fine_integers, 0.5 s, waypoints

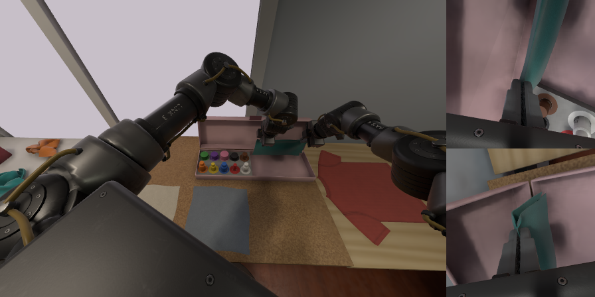R 783 -37 949, 44 24 -86, -76 -42 -50, 2. L 685 141 948, 43 24 -87, -76 -42 -49, 2. Base. Head 30 47. Camera 119 40 1462, 59 34 -73, 50 -87 0
78322,-3692,94909,-22937,13571,-3674,236,68519,14100,94811,-22986,13654,-3588,248,0,0,0,5245,8193

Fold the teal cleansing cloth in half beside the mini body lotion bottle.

78289,-3716,94816,-22933,13572,-3685,0,68480,14083,94663,-22982,13649,-3585,492,-1,0,3,5235,8213
